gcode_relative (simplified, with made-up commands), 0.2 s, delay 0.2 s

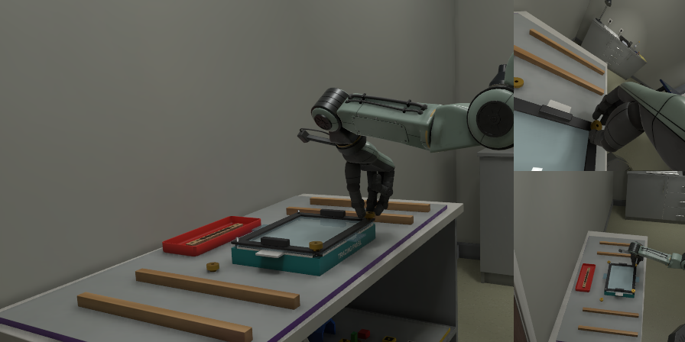R 499 -400 82, 0 0 -100, -60 -80 0, 21, tips 21 37 148, 31 77 150, 7 76 149, -14 52 68. Base. Camera 451 879 370, 22 -96 -15, -97 -22 -6

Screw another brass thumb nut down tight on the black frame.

G91 G1 X0.2 Y-0.5 Z5.9 A-0.2 B0.2 C16.6 S28.8
M100 (thumb) -1.2 -1.6 0.0
M100 (middle) 1.0 1.5 1.0
M100 (ring) 0.0 -3.1 7.0
